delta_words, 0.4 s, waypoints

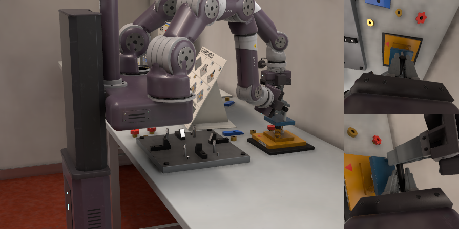R 373 459 1805, 62 42 66, 46 -88 13, 20. L 352 458 1842, 0 100 -1, 96 0 28, 16. Base. Camera 592, 0 26 97, 100 1 0

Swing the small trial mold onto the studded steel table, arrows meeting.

R up 72 tipaway 1 ccw 3 tipright 1 close 20 L left 3 up 74 near 1 ccw 2 close 15 B500500500
